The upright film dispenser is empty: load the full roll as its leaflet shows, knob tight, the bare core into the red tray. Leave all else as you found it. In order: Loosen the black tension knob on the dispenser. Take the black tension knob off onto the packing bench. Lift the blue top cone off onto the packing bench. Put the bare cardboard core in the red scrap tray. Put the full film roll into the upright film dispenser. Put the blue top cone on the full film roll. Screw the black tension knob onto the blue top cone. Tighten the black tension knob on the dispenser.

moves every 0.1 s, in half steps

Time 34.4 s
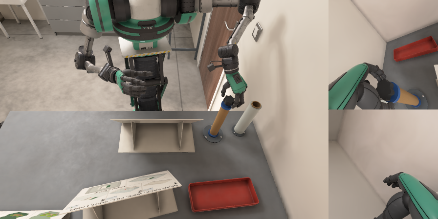C553 R491625379599488489485460409096t515488623i521606624m504606625r487607622l472604602e399679464 L582670393501600501455500589058t515490624i524417625m506417625r490460565l478461559e606602489

L503500500498596501500r500500502
L502500499498588501500
L503500498500584503500
L503498498501582502500
L504498499500580503500
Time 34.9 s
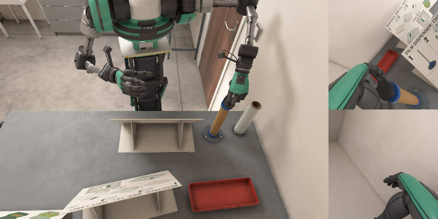C553 R491625379599488489485460409096t515488623i521606624m504606625r487607622l472604602e399679464 L583669393501600500532499595058t515490624i524417625m506417625r490460566l478461559e608607497

L503498500500582503500e499516474
L503498500501584502500e498530460
L502500499501594502500
L502500499501606502500
L500498497501614502500
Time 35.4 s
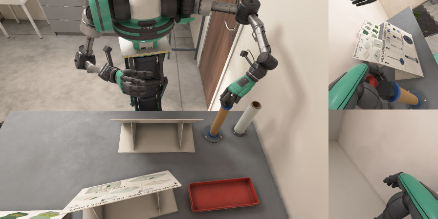C553 R491625379599488489485460409096t515488623i521606624m504606625r487607622l472604602e399679464 L583669393500600499593500538058t515490624i524417625m506417625r490460566l478461559e606612484

L499498498503618500500
L499498498502618499500e447500388
L499496498502618499500
L500494500502618499500e432492401
L500496500503618498500
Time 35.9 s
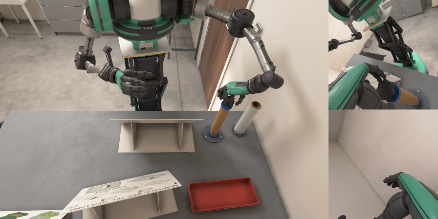C553 R491625379599488489485460409096t515488623i521606624m504606625r487607622l472604602e399679464 L583669393499600499578500437058t515490624i524417625m506417625r490460566l478461559e592612458

L500494500502616496500e440480437
L500496500502616496500e453464458
L503494500502584496500
L504496502502538496500
hold
